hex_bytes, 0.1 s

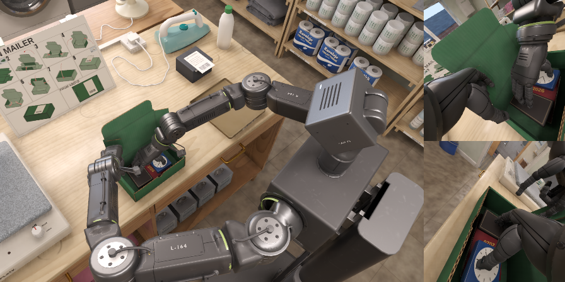R -123 1047 581, 3 100 2, -87 4 -49, 81, tips 13 -8 103, 18 89 104, 3 90 105, -11 90 102, -24 88 86. L -208 970 555, 8 98 16, 20 14 -97, 41, tips 12 -3 105, 12 -76 105, 5 -37 62, -8 -34 55, -18 -33 50. Base. Camera 1945, 7 83 56, 100 -9 0

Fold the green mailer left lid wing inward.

8008008008008008000008008008008008008008077F280080080080080080080085889E7F58008008007BB800800800800800800800800800800800800800800800800800800
